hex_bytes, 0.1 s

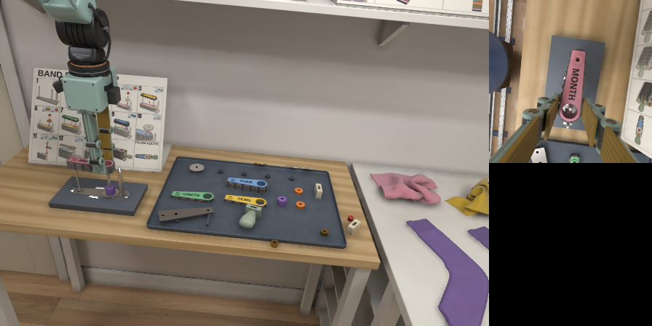R -338 516 822, 0 100 0, 6 0 100, 41. Base. Camera 644, 4 52 86, 100 -8 0

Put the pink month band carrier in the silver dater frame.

800800800800800800D36800800800
